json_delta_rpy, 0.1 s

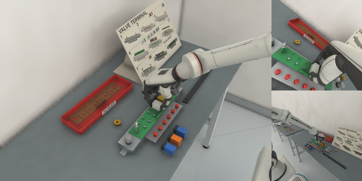R 629 -57 895, 0 0 -100, 100 -7 0, 28, tips 21 32 176, 22 99 178, 9 64 89, -15 61 80, -31 59 72. Base. Camera 306 631 1695, 38 -61 -69, -86 -51 -1

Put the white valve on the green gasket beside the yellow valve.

{"arm": {"grip": 0.08, "thumb": {"thumb_x": -1.4, "thumb_y": -18.0, "thumb_z": 4.7}, "index": {"index_x": -2.3, "index_y": 16.6, "index_z": 5.0}}}
